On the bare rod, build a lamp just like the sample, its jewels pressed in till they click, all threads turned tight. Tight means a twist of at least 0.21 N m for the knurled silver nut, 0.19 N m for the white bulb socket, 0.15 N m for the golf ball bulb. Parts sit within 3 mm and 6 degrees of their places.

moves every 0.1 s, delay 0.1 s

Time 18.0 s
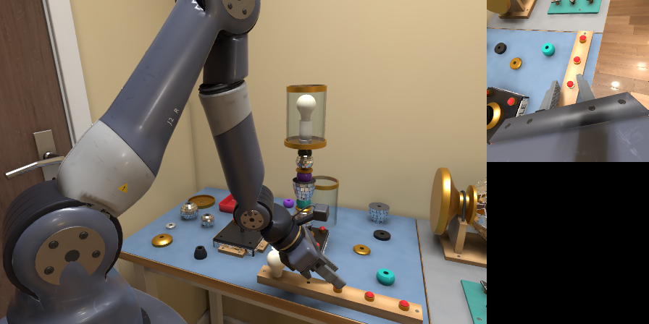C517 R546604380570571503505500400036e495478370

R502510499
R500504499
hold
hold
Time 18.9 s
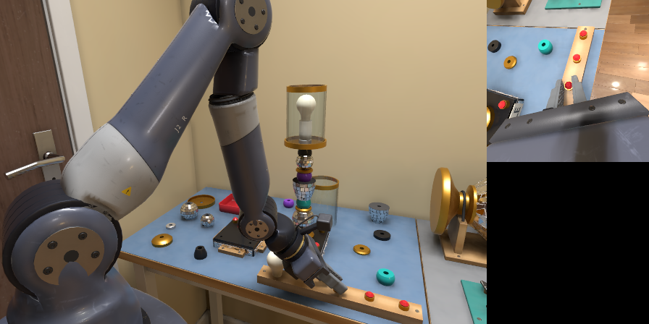C517 R547606380570571503505500400017e497481371

hold
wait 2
R498493500
R496486503500499500500
R490480512500498500500
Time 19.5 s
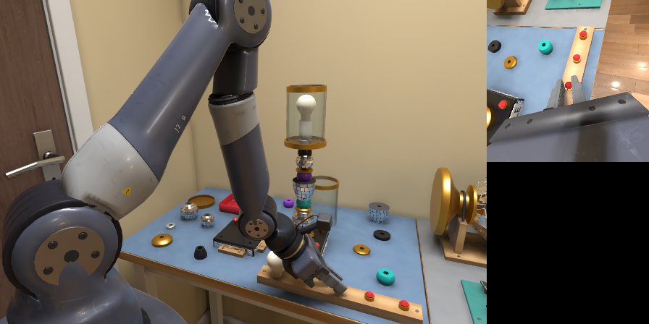C517 R546604380571571504505500400017e494478370

R483476521500497500500
R474474532500496500500
R467477540500495500500
R463483542500495500500
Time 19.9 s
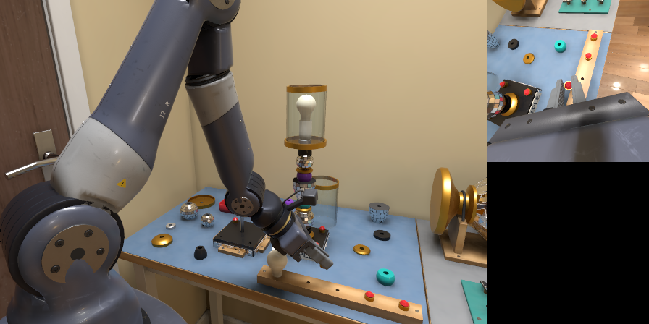C517 R539596389570571506509500400017e484472371

R462490540
R459498535
R455504533500501500500
R452508529500503500500
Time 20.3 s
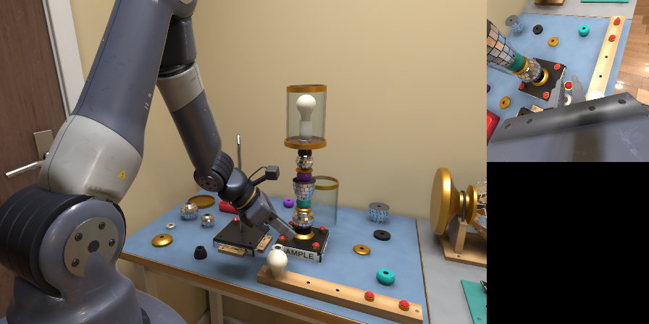C517 R520591409570571509513500401017e466470380

R451511526501504500500
R455514522501504501500
R463515518500504501500
R477513512500503501500
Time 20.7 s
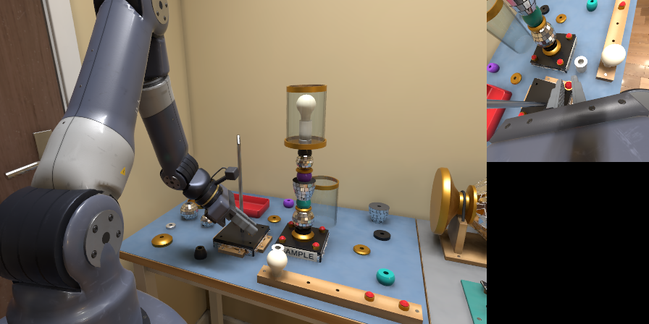C517 R502596419571570506508500400017e456474389

R490511506
R498508502
R500505500
hold
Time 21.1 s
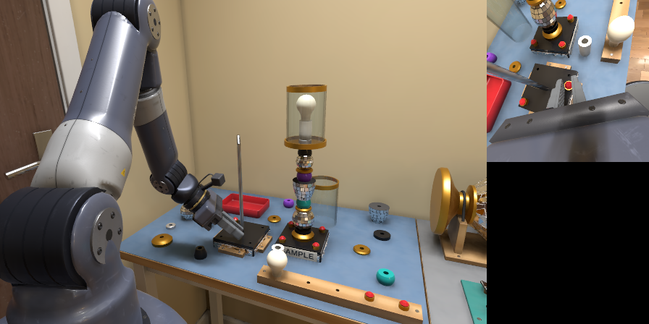C517 R495601423570571504505500400017e452479395

hold
hold
R510500499
R519501499
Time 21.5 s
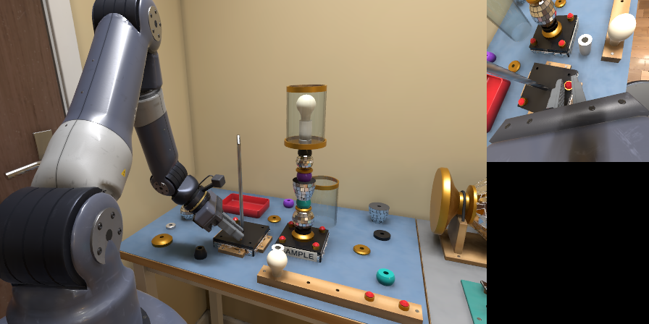C517 R496601423570571504505500400017e452479395

R518501499
R512501499
R506502499
R502502499
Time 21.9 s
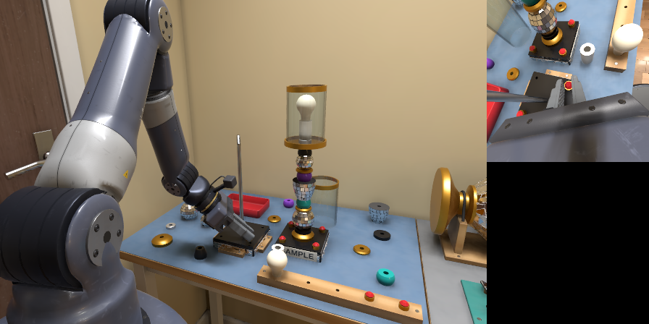C517 R502602423570571504505500400017e456480395

R500504500
R500505499
R500504499
R500501499500501500500
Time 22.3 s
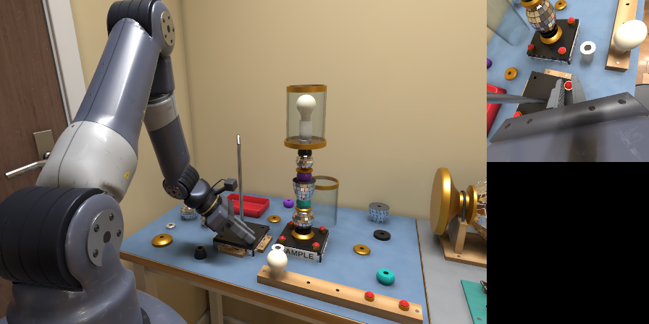C517 R503604423570571504505500400017e457481396

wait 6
R500499498
hold
hold
R499503499500500500500
R499507499
